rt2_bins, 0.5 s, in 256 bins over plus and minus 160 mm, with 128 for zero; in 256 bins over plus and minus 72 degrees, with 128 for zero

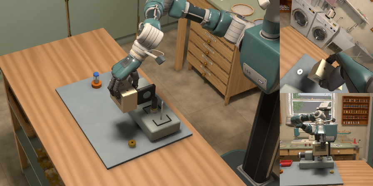R 632 -99 225, -1 0 -100, 100 -4 -1, 50, tips 15 13 124, 24 77 125, 7 78 125, -10 42 56, -22 41 51. Base. Camera 1271 983 1304, -41 -64 -65, -85 52 3

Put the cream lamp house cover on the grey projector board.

0 136 125 41 128 128 128 162 128 128 128 128 128 128 128 128 128 128 128 128 128 128 128 128 128 128
